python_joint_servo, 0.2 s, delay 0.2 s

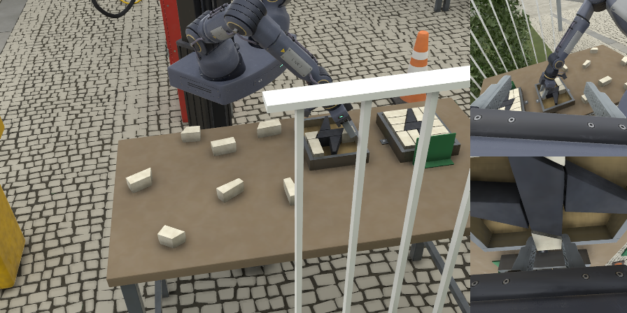R joints 14 54 18 100 -60 13 3, 546 -102 55, 33 34 -88, -71 70 0, 37. L joints 17 -23 -3 132 60 67 57, 318 143 433, 48 -83 -28, -88 -43 -22, 110. Torso joints 569. Base. Camera 1172 -1388 1052, -52 60 -61, 79 61 -7
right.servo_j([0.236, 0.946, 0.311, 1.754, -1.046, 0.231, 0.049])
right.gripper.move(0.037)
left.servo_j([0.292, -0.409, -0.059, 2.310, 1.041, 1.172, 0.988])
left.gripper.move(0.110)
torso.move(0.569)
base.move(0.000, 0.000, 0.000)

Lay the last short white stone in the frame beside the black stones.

right.servo_j([0.235, 0.951, 0.307, 1.751, -1.048, 0.227, 0.050])
right.gripper.move(0.048)
